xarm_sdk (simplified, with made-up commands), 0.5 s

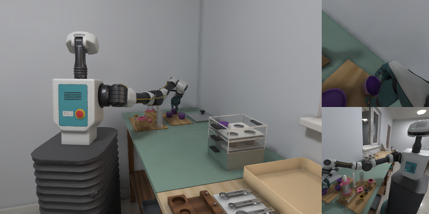R 697 -456 45, -1 0 -100, 92 39 0, 41, tips 15 8 124, 15 85 126, 6 44 74, -10 41 66, -21 39 59. Base. Camera -1089 -496 521, 97 8 -25, 8 -100 -1
arm.set_servo_cartesian([696.6, -456.2, 44.8, -179.8, -0.3, 112.6])
arm.set_gripper_position(364)
arm.move_thumb(14.9, 8.3, 124.3)
arm.move_index(14.8, 85.2, 125.7)
arm.move_middle(6.2, 43.8, 73.8)
arm.move_ring(-10.3, 40.6, 66.0)
arm.move_little(-21.3, 39.3, 59.1)
base.move(0.0, 0.0, 0.0)

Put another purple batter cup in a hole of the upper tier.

arm.set_servo_cartesian([696.2, -456.1, 44.7, -179.8, -0.2, 112.6])
arm.set_gripper_position(303)
arm.move_thumb(14.9, 13.3, 124.3)
arm.move_index(14.8, 82.2, 125.7)
arm.move_middle(6.3, 43.8, 73.9)
arm.move_ring(-10.4, 39.8, 65.0)
arm.move_little(-20.9, 39.4, 59.3)
base.move(0.0, 0.1, 0.0)
